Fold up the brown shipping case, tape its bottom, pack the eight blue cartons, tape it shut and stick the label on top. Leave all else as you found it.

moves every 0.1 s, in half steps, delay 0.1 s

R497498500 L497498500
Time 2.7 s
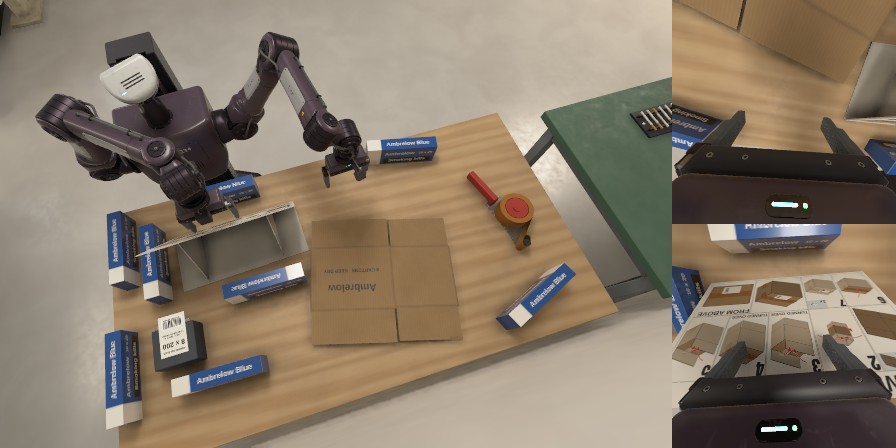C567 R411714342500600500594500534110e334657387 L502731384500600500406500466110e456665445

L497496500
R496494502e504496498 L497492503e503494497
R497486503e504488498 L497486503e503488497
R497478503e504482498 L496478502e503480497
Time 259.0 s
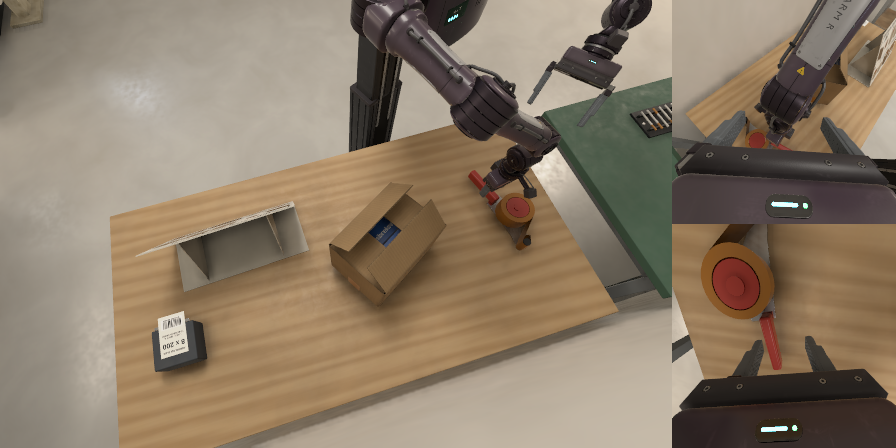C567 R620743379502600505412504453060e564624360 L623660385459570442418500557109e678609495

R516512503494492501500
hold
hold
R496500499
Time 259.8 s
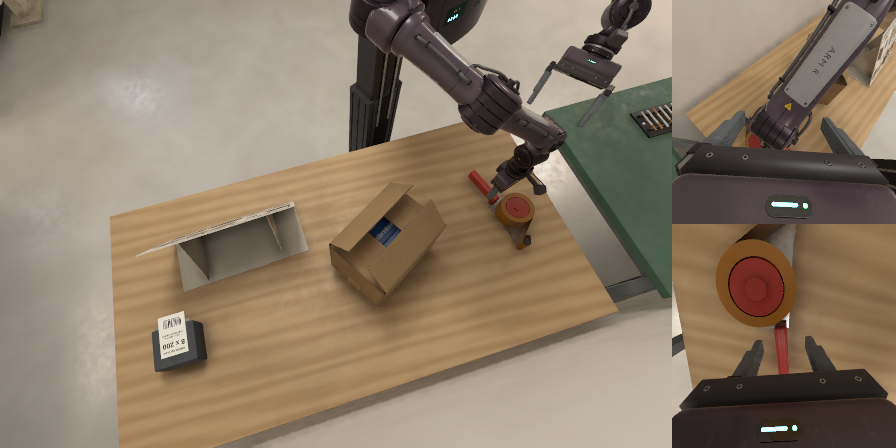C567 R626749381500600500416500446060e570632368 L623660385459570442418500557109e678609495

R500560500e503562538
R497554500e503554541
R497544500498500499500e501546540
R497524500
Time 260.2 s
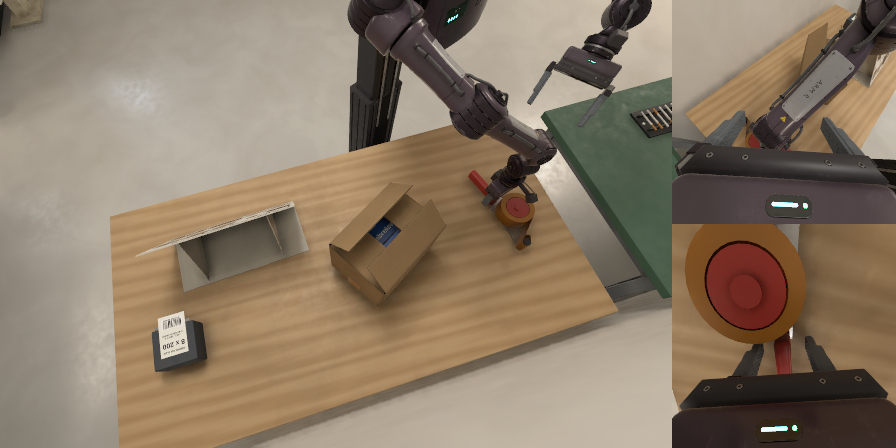C567 R627763381500600500415500447060e570644376 L623660385459570442418500557109e678609495

hold
hold
R494502501500500500460
R494502501499500502460
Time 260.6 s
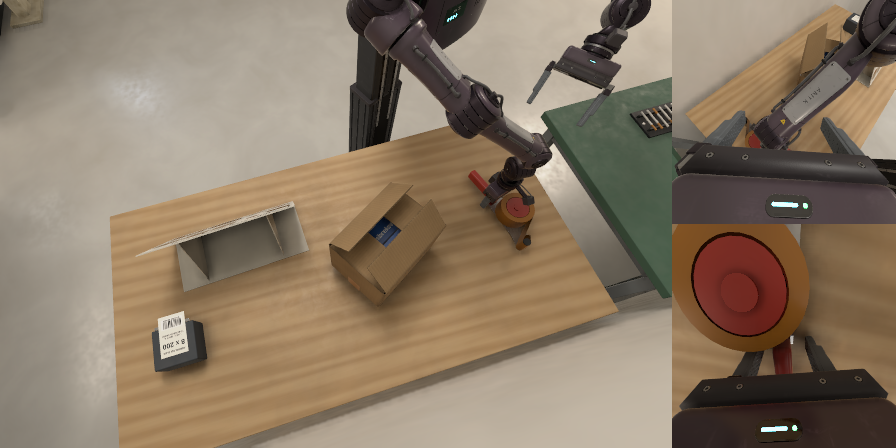C567 R627765381500600500415500447060e570647378 L623660385459570442418500557109e678609495

R494502501499500502460
hold
R493502499499502502460
R493502499500502500461
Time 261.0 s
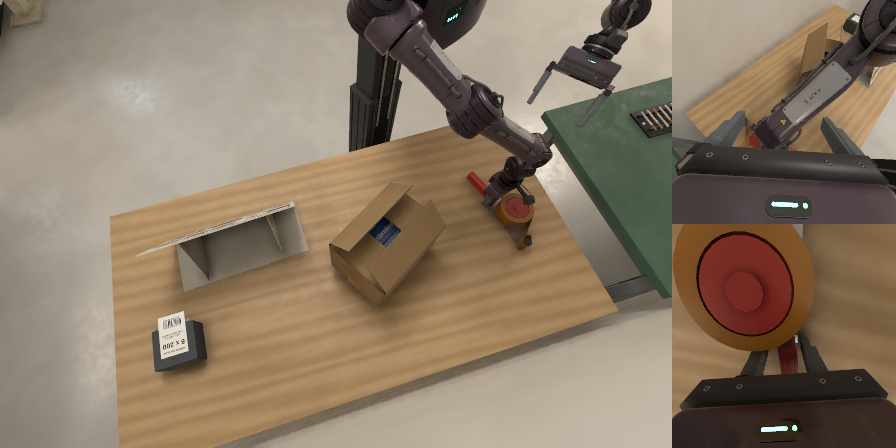C567 R627765381500600500415500447039e570647378 L623660385459570442418500557109e678609495

hold
R497498500
hold
hold
hold
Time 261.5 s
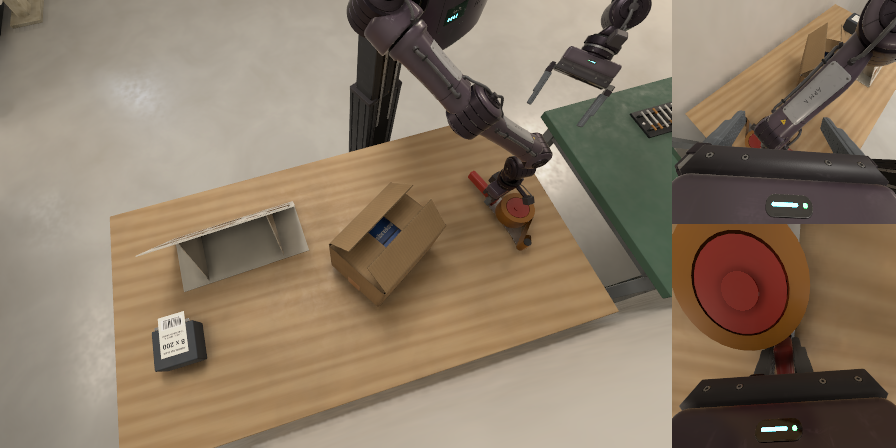C567 R627765381500600500415500447022e570647378 L623660385459570442418500557109e678609495

hold
R497468500 L519514515
R497436500 L545532531
R502414494498504496500 L568546547
R499406489501510493500 L581554555
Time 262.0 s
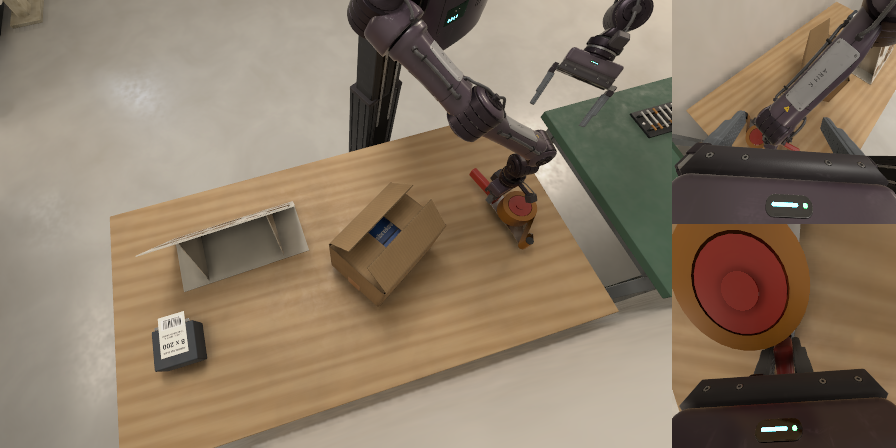C567 R627759381500600500415500447022e569643373 L628663388459571442418500557109e677611501

R499402466505528484500 L586556559
R501404442510548472500 L581556555
R501406416513566462500 L563544540
R504404403515578456500e374478430 L540530527
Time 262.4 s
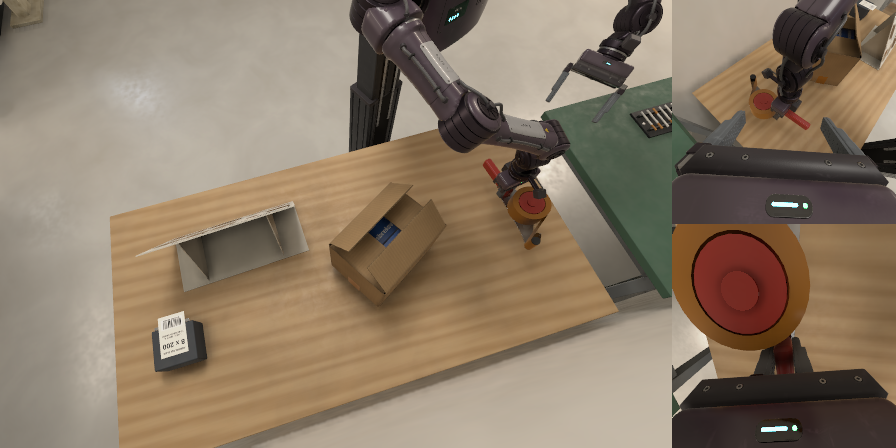C567 R628739374512599502407512466022e556633357 L648676400459570442418500557109e673614516

R503402397519582454500e375482448 L517514514
R505402399522580454500 L505502507
R503402400529574454500
R503400400535570454500 L499498502
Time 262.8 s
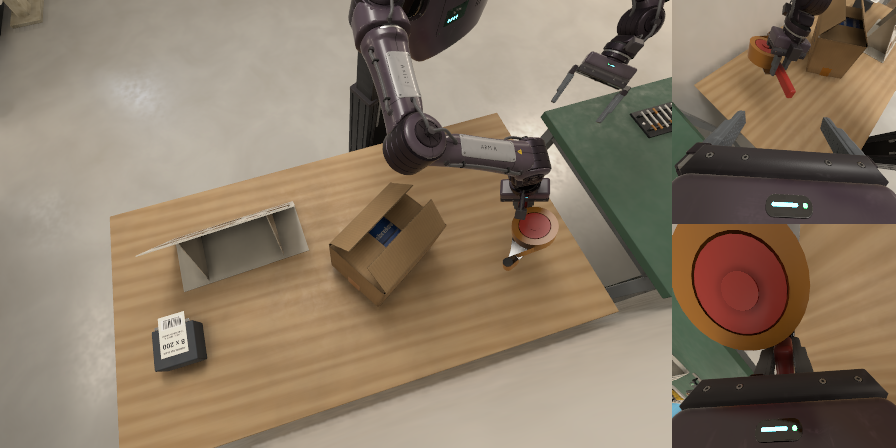C567 R629719352545589499414543528022e528629344 L653680403459570442418500558109e672615519

R503400400542566451500
R501400400549562449500
R499400399551558449500
R499398399554552449500e457508509
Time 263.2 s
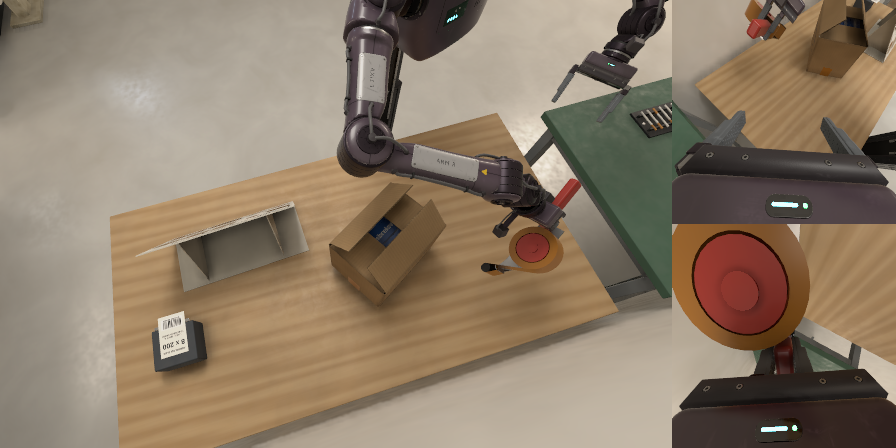C567 R630697330572569495460548579022e506631344 L653680404459570442418500557109e672615518

R499398402559546450500e474508507
R499396402564540449500
R498398403568532447500
R497398402570524448500
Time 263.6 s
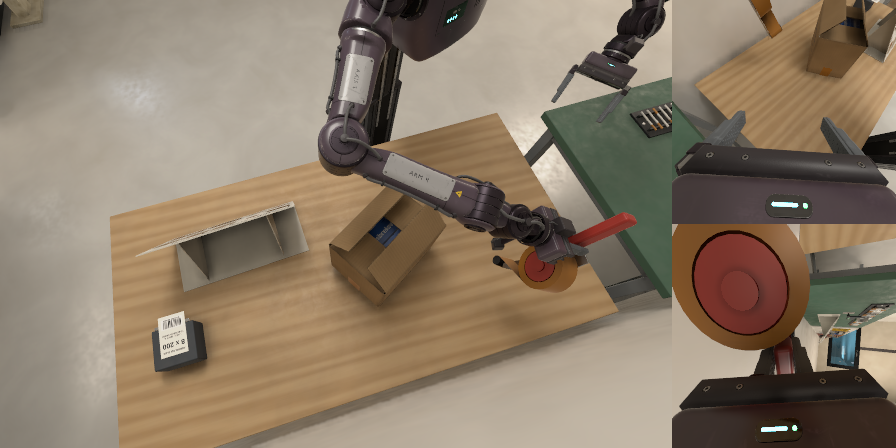C567 R630675307591540490506510599022e498633347 L653680403459570442418500557109e672615518

R496404409566520450500
R496414419559520455500
R495436439546516465500
R494454462529510477500
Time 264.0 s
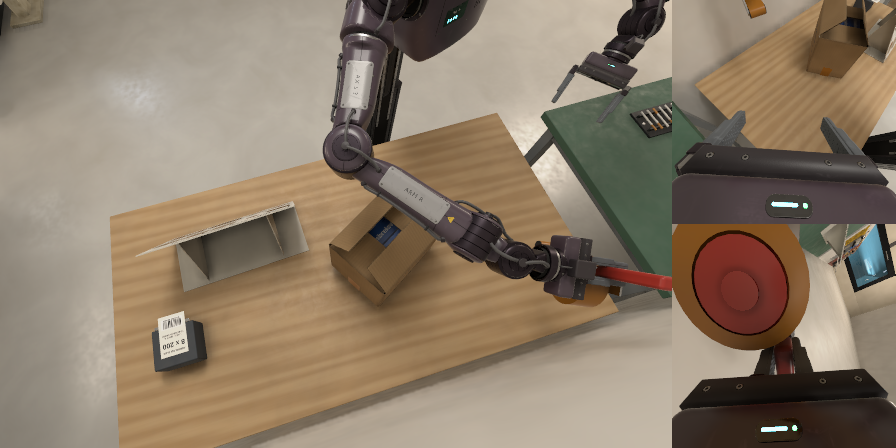C567 R630655287599509487516456588022e503640348 L653680403459571442418500557109e672615518

R495474483514504488500
hold
hold
hold
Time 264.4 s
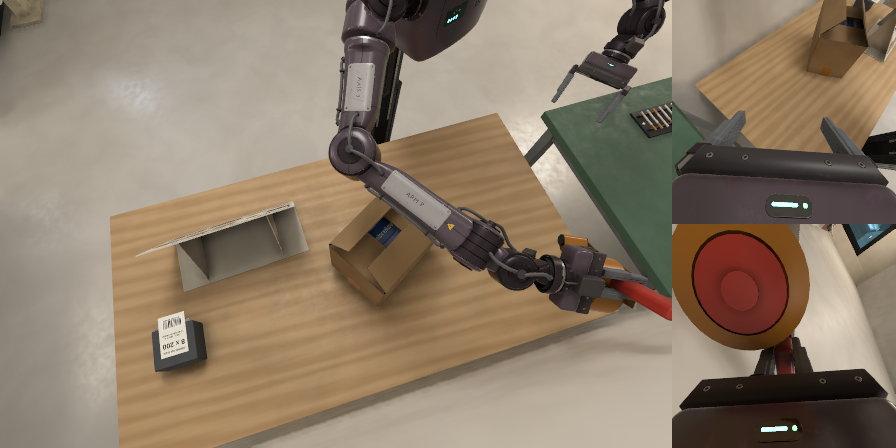C567 R629649281599500483514443581022e505642348 L653680403459571442418500557109e672615519

hold
hold
R499494504501502498500 L496498502
hold
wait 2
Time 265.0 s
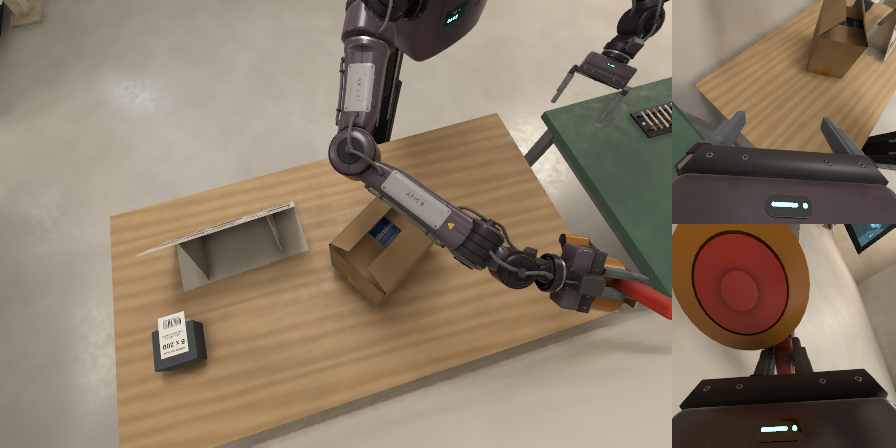C567 R630649281598500482514442580022e505642348 L653680403459571442418500557109e672615518

B500499497
B500495487
B499490473
B499485459
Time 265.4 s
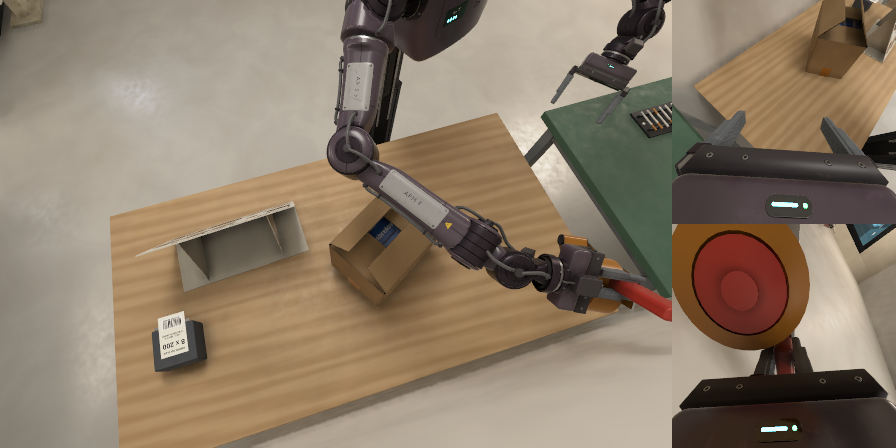C567 R627649280598500481516442580022e502642349 L652680402458570442419500559109e672615516

B499481447
B498478438
R493498502 B498476432
R497494507500498500500 B498475429
